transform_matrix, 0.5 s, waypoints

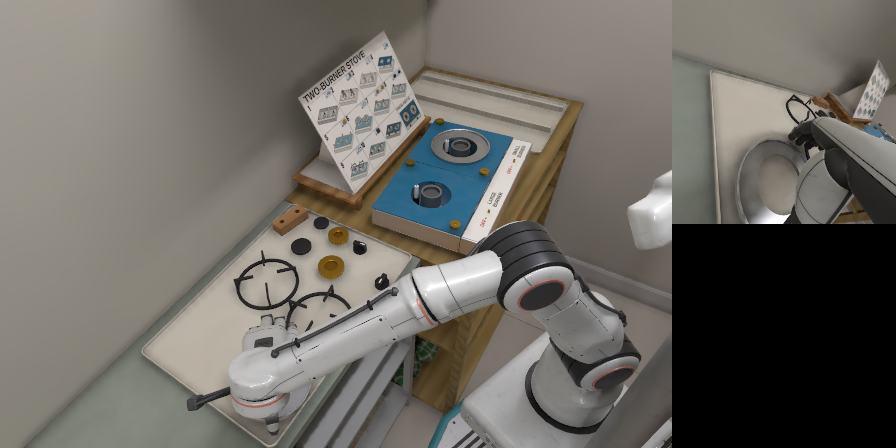R 430 494 21, 1 -1 -100, 90 -43 2, 136, tips 21 -33 165, 30 165 166, 6 166 167, -18 167 162, -39 162 135. Base. Camera -77 595 942, 60 -36 -71, -58 -81 -8
matrix: 0.434 0.901 0.013 0.430 0.901 -0.433 -0.009 0.494 -0.002 0.016 -1.000 0.021; gripper: 0.136; thumb: 0.021 -0.033 0.165; index: 0.030 0.165 0.166; middle: 0.006 0.166 0.167; ring: -0.018 0.167 0.162; little: -0.039 0.162 0.135
base: 0.000 0.000 0.000

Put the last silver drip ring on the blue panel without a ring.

matrix: 0.434 0.901 0.014 0.429 0.901 -0.434 -0.008 0.494 -0.002 0.016 -1.000 0.019; thumb: 0.021 -0.021 0.172; index: 0.030 0.153 0.174; middle: 0.006 0.154 0.175; ring: -0.018 0.155 0.170; little: -0.039 0.156 0.140
